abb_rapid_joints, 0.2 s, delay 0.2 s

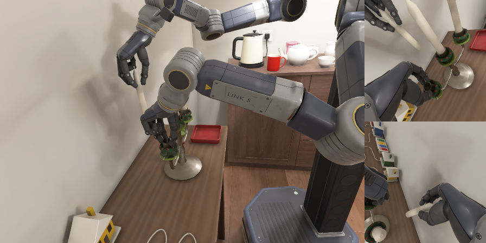R joints -9 86 -60 49 51 -75 25, 630 122 1104, 0 0 -100, 89 46 0, 11, tips 15 32 125, 24 58 125, 6 58 126, -10 41 61, -21 40 55. L joints 55 60 -66 85 71 -74 -26, 551 242 972, 0 0 -100, -73 69 1, 21, tips 14 -28 124, 23 -64 125, 6 -64 125, -10 -40 61, -20 -39 55. Torso joints 619. Base. Camera 465 731 1288, 7 -88 -48, -99 -2 -11
T_ROB_R: MoveAbsJ [-8.8,85.8,-60.4,49.4,50.8,-75.1,24.8], vmax, fine, tool0;
T_ROB_R: g_MoveTo 10.8;
T_ROB_R: Set_thumb [15.3,32.2,124.5];
T_ROB_R: Set_index [24.1,57.7,125.4];
T_ROB_R: Set_middle [5.8,58.2,125.7];
T_ROB_R: Set_ring [-9.7,41.3,61.4];
T_ROB_R: Set_little [-21.2,40.0,55.4];
T_ROB_L: MoveAbsJ [55.1,59.7,-66.1,84.8,71.3,-74.1,-25.5], vmax, fine, tool0;
T_ROB_L: g_MoveTo 20.8;
T_ROB_L: Set_thumb [14.4,-28.5,124.2];
T_ROB_L: Set_index [23.5,-64.3,125.1];
T_ROB_L: Set_middle [6.0,-64.3,124.6];
T_ROB_L: Set_ring [-9.6,-39.7,60.5];
T_ROB_L: Set_little [-20.5,-39.0,55.1];
Set_torso [618.7];
Set_base [0.0,0.0,0.0];

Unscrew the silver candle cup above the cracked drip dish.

T_ROB_R: MoveAbsJ [-8.8,85.9,-60.3,49.3,50.9,-75.1,24.7], vmax, fine, tool0;
T_ROB_R: g_MoveTo 0.0;
T_ROB_R: Set_thumb [14.9,36.1,123.6];
T_ROB_R: Set_index [23.1,56.0,125.0];
T_ROB_R: Set_middle [5.7,55.7,124.7];
T_ROB_R: Set_ring [-9.8,41.4,61.3];
T_ROB_R: Set_little [-20.9,39.9,55.3];
T_ROB_L: MoveAbsJ [52.4,55.3,-70.1,98.7,34.8,-80.5,33.5], vmax, fine, tool0;
T_ROB_L: g_MoveTo 5.8;
T_ROB_L: Set_thumb [17.4,-39.3,121.3];
T_ROB_L: Set_index [22.8,-60.0,124.0];
T_ROB_L: Set_middle [5.8,-60.3,123.4];
T_ROB_L: Set_ring [-9.6,-40.2,57.5];
T_ROB_L: Set_little [-20.7,-39.5,52.1];
Set_base [-0.1,0.1,0.0];
